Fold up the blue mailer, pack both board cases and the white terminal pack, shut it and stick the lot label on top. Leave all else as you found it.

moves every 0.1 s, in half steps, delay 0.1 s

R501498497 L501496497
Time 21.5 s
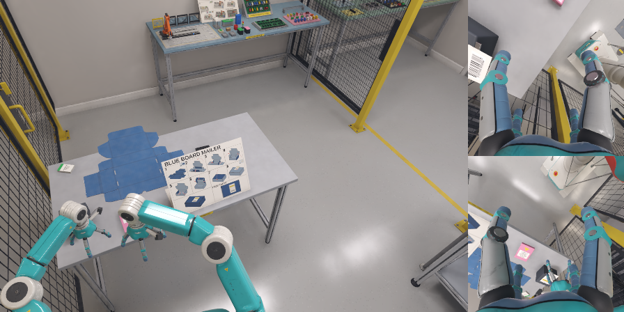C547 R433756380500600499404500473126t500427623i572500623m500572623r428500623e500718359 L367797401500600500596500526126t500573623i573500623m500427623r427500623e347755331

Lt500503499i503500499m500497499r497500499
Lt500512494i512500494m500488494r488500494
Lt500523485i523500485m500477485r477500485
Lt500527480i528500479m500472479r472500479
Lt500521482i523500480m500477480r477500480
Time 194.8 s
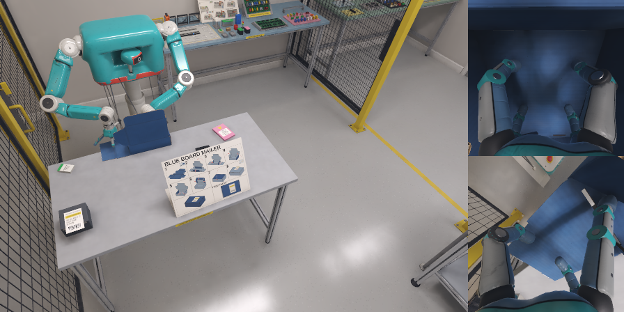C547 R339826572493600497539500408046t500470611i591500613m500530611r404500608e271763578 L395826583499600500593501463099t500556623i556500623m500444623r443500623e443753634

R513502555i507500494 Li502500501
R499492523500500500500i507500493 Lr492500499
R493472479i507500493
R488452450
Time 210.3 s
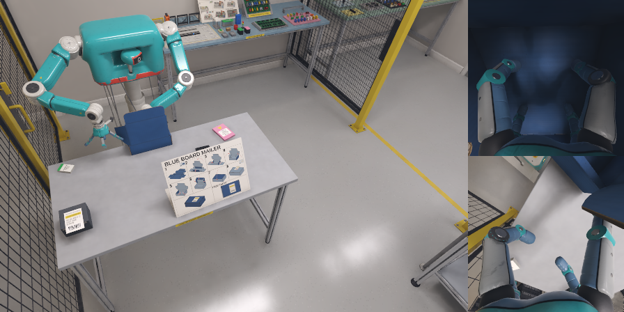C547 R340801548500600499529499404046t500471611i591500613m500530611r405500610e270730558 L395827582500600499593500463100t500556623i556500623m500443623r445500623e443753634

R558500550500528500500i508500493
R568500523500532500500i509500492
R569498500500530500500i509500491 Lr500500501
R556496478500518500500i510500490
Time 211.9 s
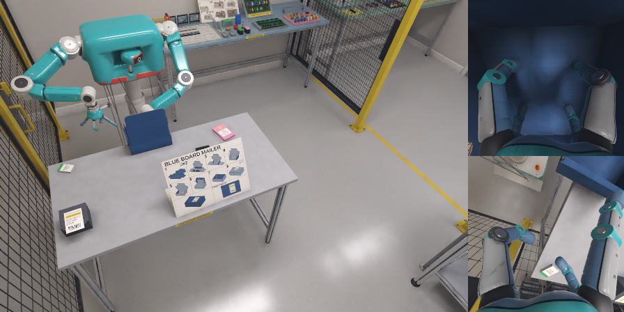C547 R326793570501600499506499400046t500471611i596500609m500530611r405500610e255727563 L395827583500600500593500463100t500556623i556500623m500443623r444500623e442753634

R493498467501462502500i501500499
R497498470500462500500
R497498470500462500500 Li497500501
R496498472501462502500 Lr499500501
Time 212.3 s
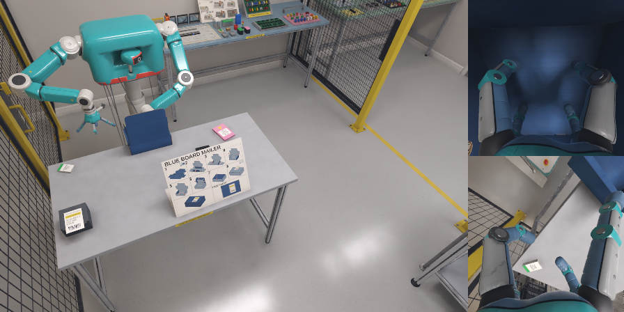C547 R325793563500600499534499406046t500471611i596500609m500530611r405500610e254723563 L395826582499600500593501463100t500556623i556500623m500443623r444500623e442753634

R495498475501462502500 Lm500501500
R497498479500462500500
R496500481500462500500 Lr498500502
R497500483500462500500
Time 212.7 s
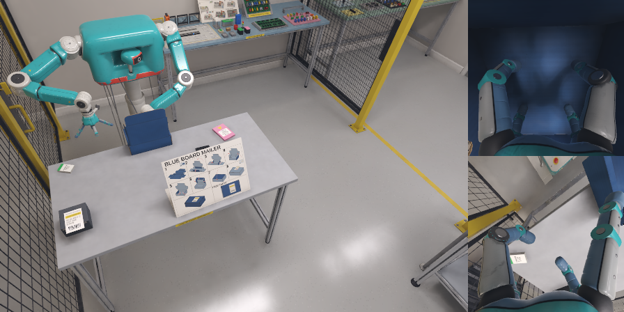C547 R324793558500600500559500419046t500471611i596500609m500530611r405500610e254721563 L395827582499600500593501463100t500556623i556500623m500443623r444500623e442753634

R497498486500462500500
R496498489500462500500 Lr498500501
R494498490498462501500 Li498500501
R492498491498462501500
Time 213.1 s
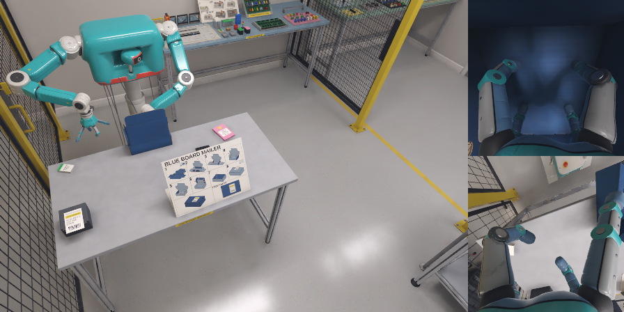C547 R323793555500600500579499439046t500471611i596500609m500530611r405500610e253720563 L395826582499600499593500463099t500556623i556500623m500444623r444500624e443753634

R492498493501462502500
R491500496501462502500 Lr497500500
R489500497500462500500
R488500500500462500500
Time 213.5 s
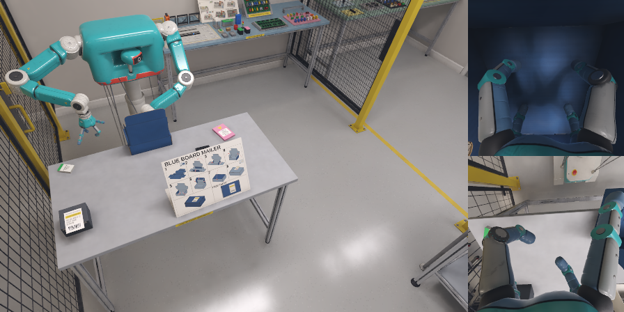C547 R321793554500600499593500464046t500471611i596500609m500530611r405500610e253719563 L395826582499600499593500463099t500556623i556500623m500444623r444500624e443753634

R487498501501462502500e492486502 Lm500499500
R485498502501462502500e490484503
R482498501500462500500
R479500503500462500500 Li499500501r497500500
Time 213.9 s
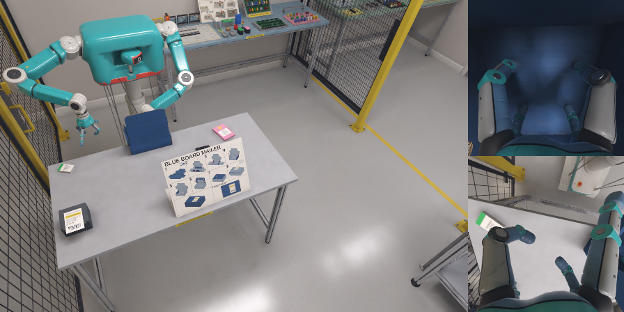C547 R318793554500600499600500492046t500471611i596500609m500530611r405500610e251716564 L395826582499600500593501463099t500556623i556500623m500444623r444500623e443753634

R477500504500462500500
R474498503500462500500 Lr496500500
R472498504501464502500
R470500503501464502500
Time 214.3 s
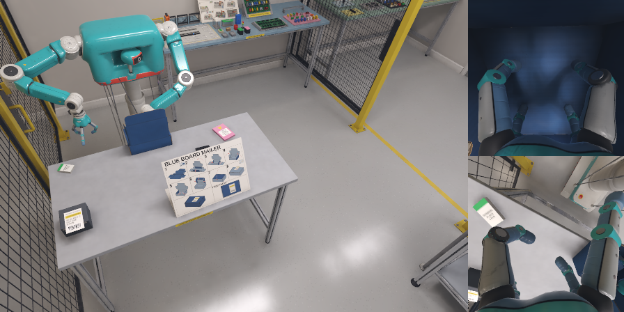C547 R314793555501600499598500520046t500471611i596500609m500530611r405500610e246713566 L395826582499600500593501463099t500556623i556500623m500444623r444500623e442753634

R473500501500466500500
R484498500500480500500
hold
Li500500501
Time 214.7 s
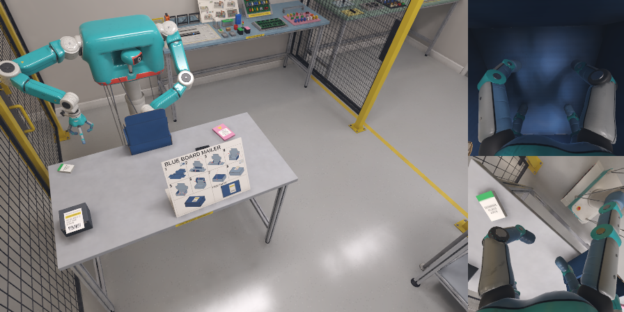C547 R308793556500600499591500542046t500471611i596500609m500530611r405500610e243711569 L395826582499600500593501463099t500556623i556500623m500444623r444500623e442753634

hold
hold
L493502492494496497500
L489490476487492493500
L494486460484492493500r499500500
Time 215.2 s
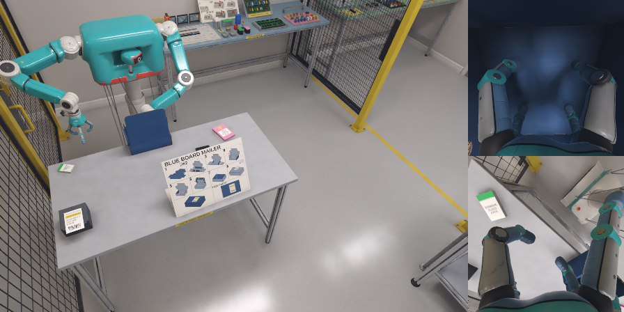C547 R308793556500600499591500541046t500471611i596500609m500530611r405500610e243711569 L395826582500600499593499464100t500556623i557500623m500443623r443500623e442753634

L507488455490496494500i498500500r502500500
R499498503 L513494454495498498500m500501500
L519496452i500500499r502500500
L524498452
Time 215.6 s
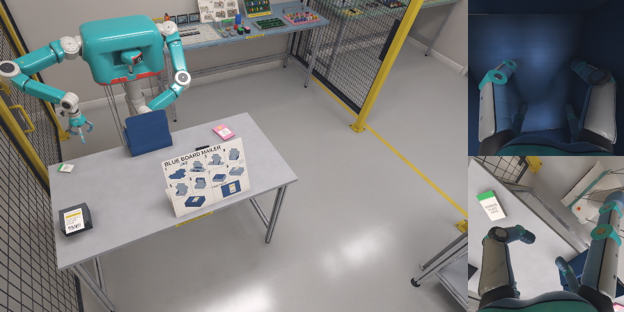C547 R308793555500600499591500541046t500471611i596500609m500530611r405500610e243711569 L396825573504600492594494468100t500556623i556500624m500443623r443500623e438751631

L525496454
L523498455
L521498456
L512496473
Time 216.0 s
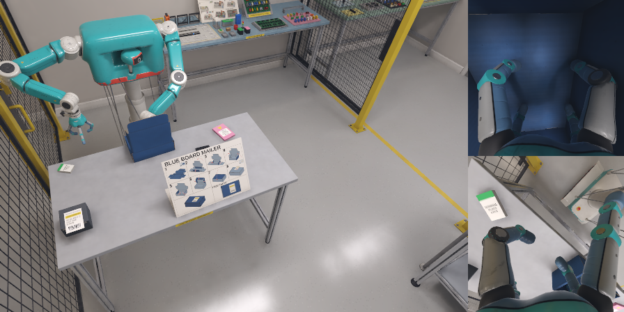C547 R308793555500600499591500541046t500471611i596500609m500530611r405500610e243711569 L401825562504600492594494468099t500556623i556500623m500444623r444500623e432748627

hold
L500498500
hold
hold
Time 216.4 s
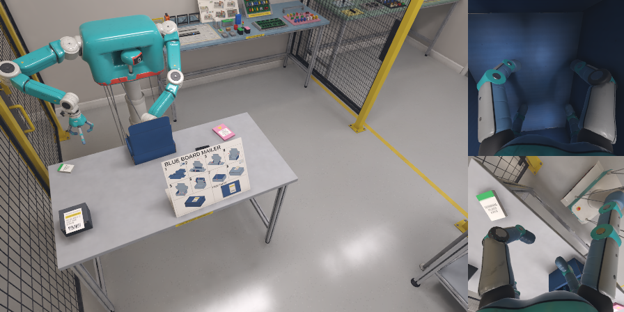C547 R308793555500600499591500541046t500471611i596500609m500530611r405500610e243711569 L402825559504600491594494468099t500556623i556500623m500444623r444500623e429747625

hold
hold
L499496503
L497496504
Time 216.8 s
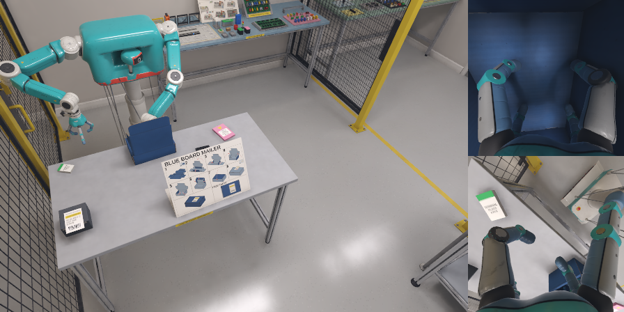C547 R308793555500600499591500541046t500471611i596500609m500530611r405500610e243711569 L402825559504600491594494468099t500556623i556500623m500444623r444500623e429747625

hold
hold
L501498502
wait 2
B501500500
